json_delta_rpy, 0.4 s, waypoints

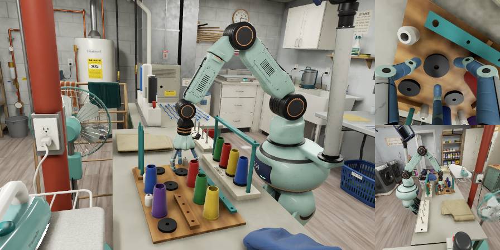R 433 -13 44, 0 0 -100, -2 100 0, 69, tips 0 -42 147, 37 21 147, -36 21 147. Base. Camera 683 919 525, -26 -92 -29, -97 25 5

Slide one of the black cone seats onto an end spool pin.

{"arm": {"position": {"x": 1.6, "y": -1.1, "z": -21.8}, "rotation": {"roll": 0.0, "pitch": 0.1, "yaw": 1.4}, "grip": 0.41, "thumb": {"thumb_x": 0.0, "thumb_y": 5.0, "thumb_z": 0.0}, "index": {"index_x": -4.0, "index_y": -3.0, "index_z": 0.0}, "middle": {"middle_x": 4.0, "middle_y": -3.0, "middle_z": 0.0}}}
